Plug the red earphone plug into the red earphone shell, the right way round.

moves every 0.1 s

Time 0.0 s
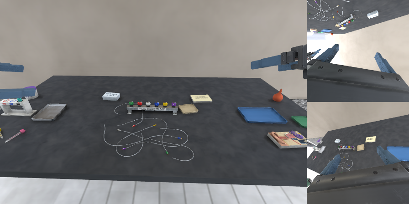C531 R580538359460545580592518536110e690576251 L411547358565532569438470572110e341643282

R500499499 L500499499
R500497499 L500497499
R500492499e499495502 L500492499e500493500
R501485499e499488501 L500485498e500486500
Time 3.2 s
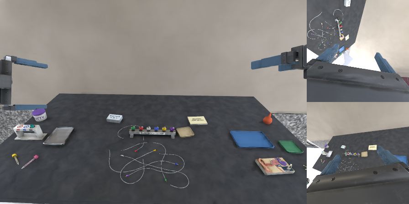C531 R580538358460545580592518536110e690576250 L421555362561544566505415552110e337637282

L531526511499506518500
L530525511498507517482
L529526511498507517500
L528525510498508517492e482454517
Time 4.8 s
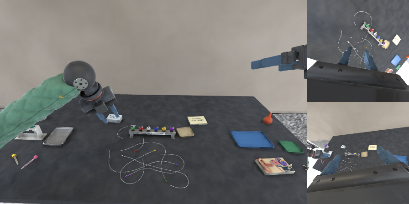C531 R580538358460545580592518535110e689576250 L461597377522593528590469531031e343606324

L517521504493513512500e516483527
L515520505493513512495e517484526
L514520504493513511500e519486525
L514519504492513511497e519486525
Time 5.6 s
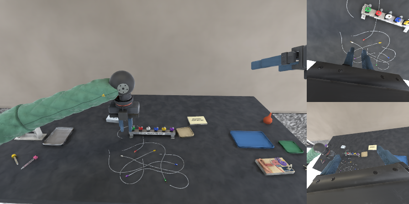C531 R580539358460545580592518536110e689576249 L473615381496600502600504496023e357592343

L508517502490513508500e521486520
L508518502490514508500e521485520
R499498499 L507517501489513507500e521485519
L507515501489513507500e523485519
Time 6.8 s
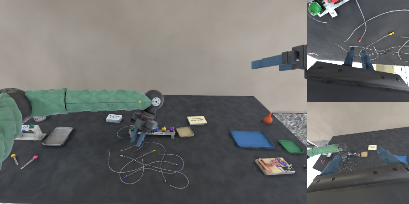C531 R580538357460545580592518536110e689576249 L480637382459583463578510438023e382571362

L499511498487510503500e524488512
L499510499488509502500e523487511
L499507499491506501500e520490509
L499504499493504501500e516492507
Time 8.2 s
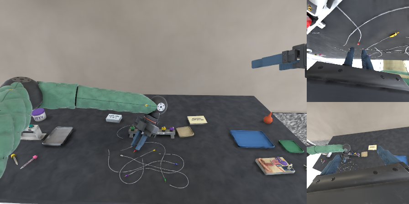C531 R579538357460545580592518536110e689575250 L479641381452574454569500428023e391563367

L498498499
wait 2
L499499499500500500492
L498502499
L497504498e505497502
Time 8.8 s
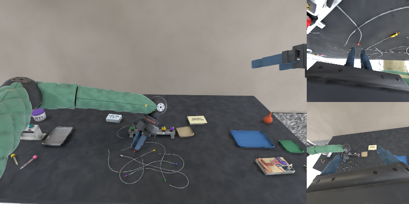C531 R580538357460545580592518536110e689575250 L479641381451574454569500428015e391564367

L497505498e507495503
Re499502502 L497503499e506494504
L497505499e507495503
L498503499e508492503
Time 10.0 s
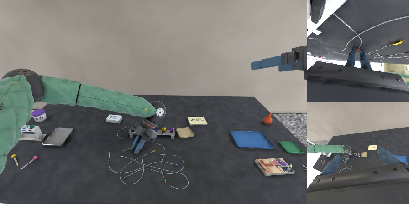C531 R579538357460545580592518536110e689575249 L478646381451574454568500427014e394556368

Re499503503 L499499499
hold
hold
hold
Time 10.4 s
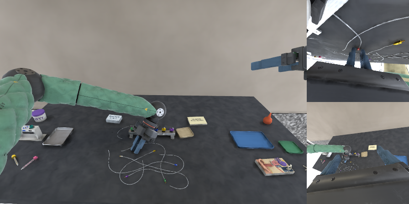C531 R579539357460545580592518536110e689576249 L478647381451574454568500427015e394556368

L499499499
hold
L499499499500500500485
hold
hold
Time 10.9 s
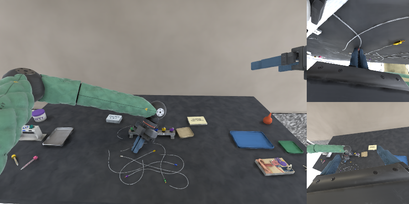C531 R579539357460545580592518536110e689576249 L478647381451574454568500427003e394556368

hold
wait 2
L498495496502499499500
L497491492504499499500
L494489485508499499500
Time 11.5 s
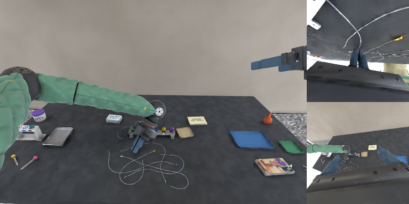C531 R579539357460545580592518536110e689576249 L477645379452576457569502428004e392555367

L492489478511498498500
L490490473515497497500
L489490472518497497500
L488489475519496497500
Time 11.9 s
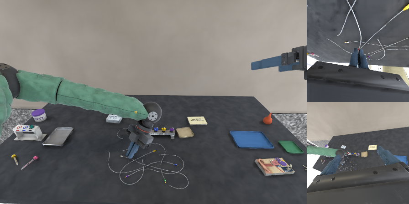C531 R580539357460545580592518536110e689576249 L473641368456586474572516432004e382550363

L489487482518496496500
L489483491518496495500
L489480500518496494500
L490477508518495494500
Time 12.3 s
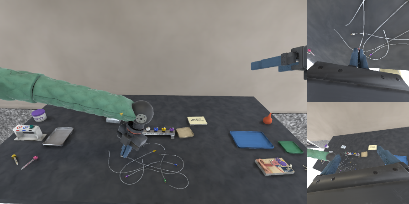C531 R580539358460545580592518536110e689576249 L469634366465593496578527443004e370545356

L491477515518495494500e480488486
L493476522518495493500e484489487
L496478526518496492500e485494488
L499483529517496491500e488497490
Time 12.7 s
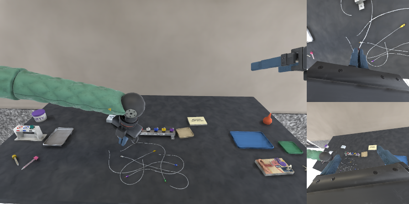C531 R580539358460545580592518536110e689576249 L468626374473595515583531454004e362541350

L502488532518495491500e490500493
L506493532517495490500
L509498532517495490500
L510502531517496489500
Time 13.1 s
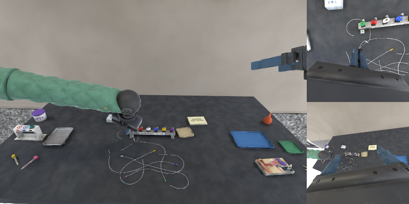C531 R580539358460545580592518536110e689576249 L471623390486591539591527470004e358542347

L512505531517496488500
L513508528516496488500
L515509526516497488500
L516509523516497487500
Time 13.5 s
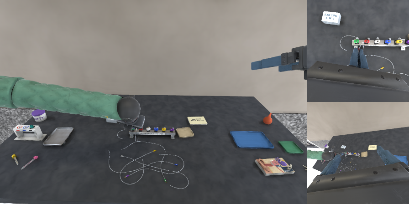C531 R580539358460545580592518536110e689576249 L476626401496583556596518479004e358548348

L516509520515497487500
L514509517513498487500e504521504
L512508513511499489500e504516504
L508506508508499492500e503515503
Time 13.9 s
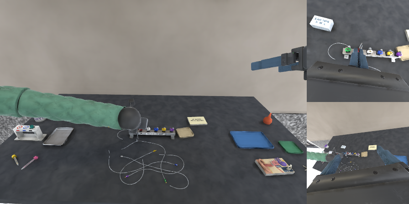C531 R580539358460545580592518536110e689576249 L483631409509570571599503485004e358556349

Re498507506 L505504505505499495500e504512503
L502502502503500497500
hold
hold
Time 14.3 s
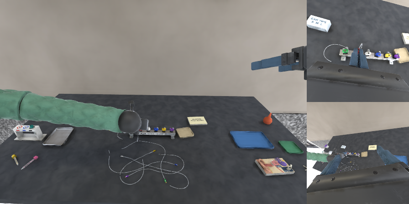C531 R580539358460545580592518536110e689576249 L484631410511567574599500485004e358559349

hold
L499502500
L499506500499499500500
L499507499
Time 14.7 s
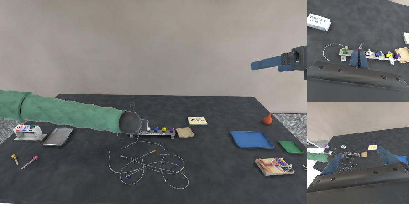C531 R580539358460545580592518536110e689577249 L484633410510567573599500486004e359559349

L499505499
hold
hold
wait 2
L500500499
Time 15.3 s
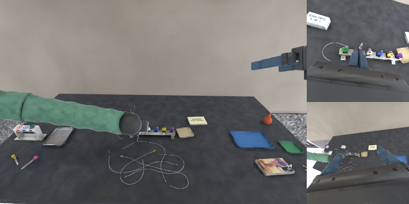C531 R580539358460545580592518536110e689576249 L484634410510567573599500486004e359560349

L500501499
L499502499
L499502499
hold
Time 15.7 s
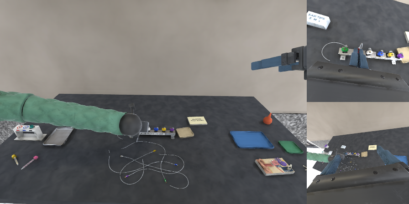C531 R580539358460545580592518536110e689577249 L484635410510567573599500486004e359561350

hold
hold
L499502499
L499503499
L499504499
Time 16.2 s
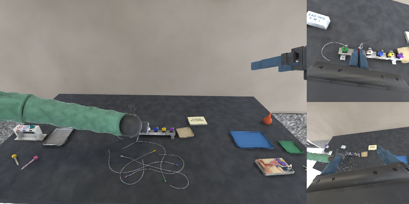C531 R580539358460545580592518536110e689577250 L484635410510567574599500486004e359561350

L499505499
L499506499
hold
L499505499
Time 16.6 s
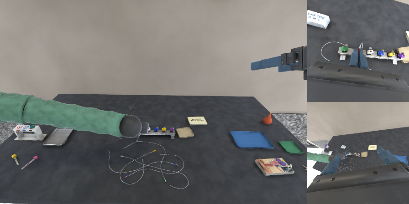C531 R580539358460545580592518536110e689577250 L484636410511567574599500486004e360562350

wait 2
L499501499
L499499499
L499498499
hold
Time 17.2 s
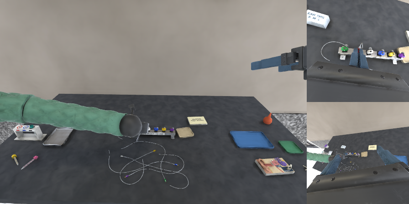C531 R580539358460545580592518536110e689577249 L484636410510567573599500486004e359561350

L499497499
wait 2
L499498499500500500512
L499498499501500500513
L499495496
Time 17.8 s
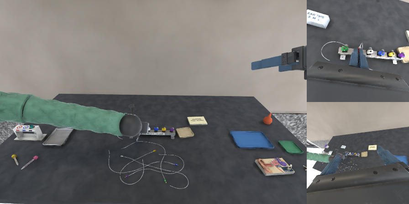C531 R580539357460545580592518536110e689576249 L484636410510568573599500486004e359561349

L498490492500500500517
L497480484
L496471476500500500522e493487495
L496464472e492485494
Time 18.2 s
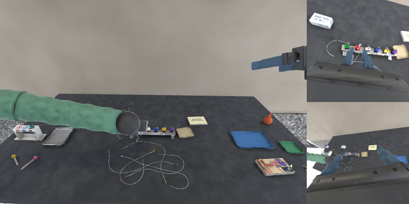C531 R580539357460545580592518536110e689576249 L483627403510568573599500486026e357558348

Re499501503 L496461470500500500504e492483493
L496463472e494483494
L496466475
L497481484
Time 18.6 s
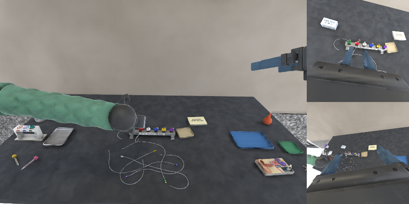C531 R580539358460545580592518536110e689576249 L482614393511568573599500486030e353551344

hold
hold
hold
hold
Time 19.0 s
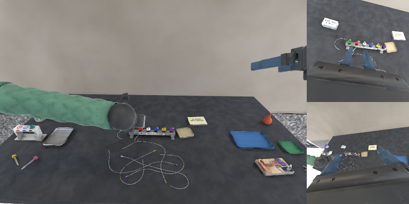C531 R580539358460545580592518536110e689576249 L482613392510568573599500486030e353551344

R499498498 L499498498
hold
hold
hold
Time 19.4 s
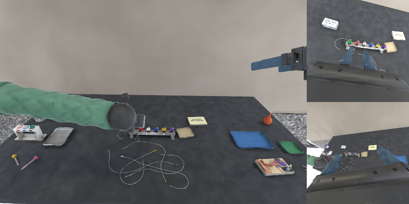C531 R580539358460545580592518536110e689576249 L482613391510568573599500486030e353550344

hold
hold
hold
hold
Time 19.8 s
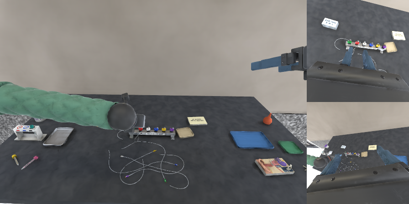C531 R580539358460545580592518536110e689576249 L482613392510568573599500486030e353550344

L499500500500497498500
L498501501498494496500
L497502501497491493500
L496503501496488491500
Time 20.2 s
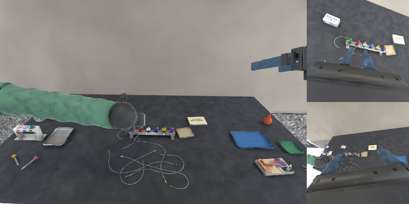C531 R580539358460545580592518536110e689576249 L481614392508569572600492496030e353552344

L495504501496486490500
L495504502496485490497
L495505502495484490500
L496505502495484489500
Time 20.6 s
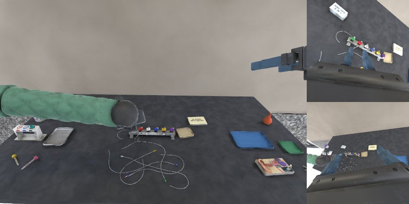C531 R580539358460545580592518536110e689576249 L479616393503573568596478519027e354555345

L496505502495485489500
L496505502495485489496
L496505502495484489500e504505503
L497506501495485490500e502505503
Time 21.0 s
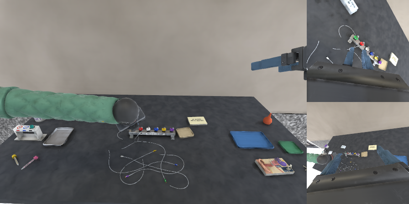C531 R580539358460545580592518536110e689576249 L478619395500578562584466542023e354559345

L497505501495485490500
L497505501496485489496
L497505502496484489500
L497506501495484489500
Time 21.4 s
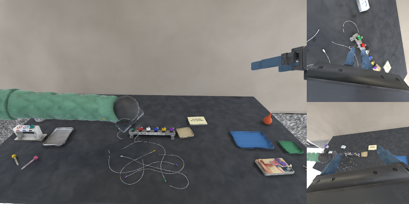C531 R580539358460545580592518536110e689576249 L477621395499582557567458562019e354562345

L498506501495485489500
L498506501495485489497
L498506501495485490500
L498505501495485489500
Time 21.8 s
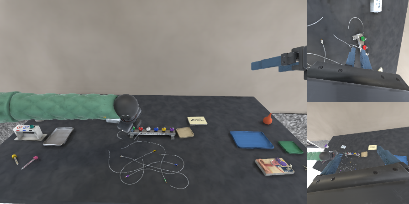C531 R580539358460545580592518536110e689576249 L477624396500587550544455578016e353566345

L498506501495485489500
L498506501496484489500
L498506501496484489500
L499506501495485489500e500508499
